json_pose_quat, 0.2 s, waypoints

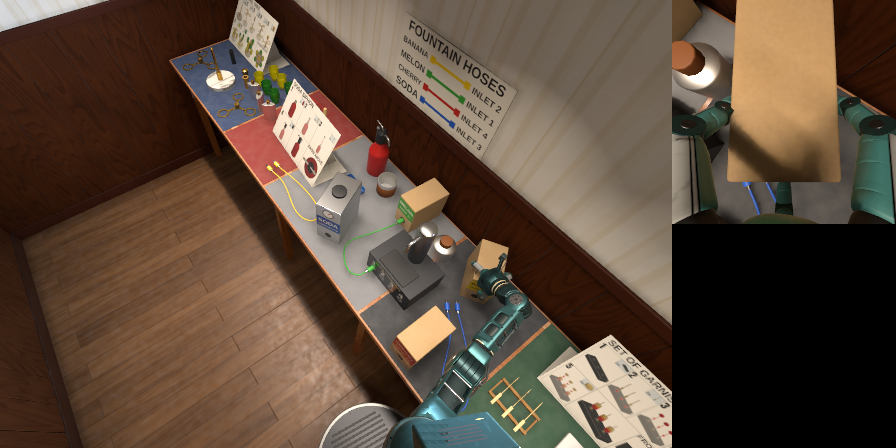R 391 -601 137, 36 -40 -84, -93 -26 -27, 108, tips 0 -64 153, 55 32 153, -51 29 153. Base. Camera 178 145 1374, 46 -24 -86, -44 -90 2
{"arm": {"position": [0.391, -0.601, 0.137], "rotation": [0.045, 0.744, -0.607, 0.276], "gripper": 0.108, "thumb": [0.000, -0.064, 0.153], "index": [0.055, 0.032, 0.153], "middle": [-0.051, 0.029, 0.153]}, "base": [0.000, 0.000, 0.000]}

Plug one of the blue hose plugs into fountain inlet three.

{"arm": {"position": [0.391, -0.603, 0.139], "rotation": [0.044, 0.739, -0.605, 0.294], "gripper": 0.098, "thumb": [0.000, -0.065, 0.153], "index": [0.056, 0.032, 0.153], "middle": [-0.052, 0.029, 0.153]}}
